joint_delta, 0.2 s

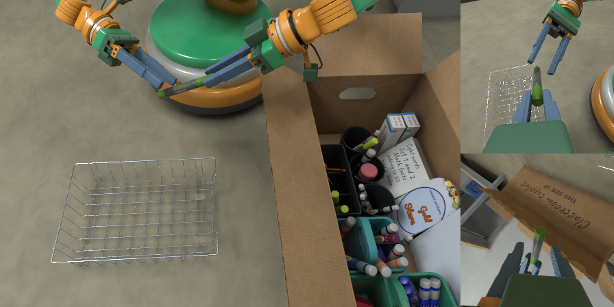R joints 49 16 -62 89 -84 40 -86, 363 160 334, 2 96 -29, -80 -16 -58, 40. L joints -40 69 53 109 122 -75 -59, 329 249 365, 40 -69 -60, -87 -48 -3, 16. Torso joints 152. Camera 702 545 807, -47 -32 -82, -56 83 -1

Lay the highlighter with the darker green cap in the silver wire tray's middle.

R454446569379643579281500 L500500500500500500500495
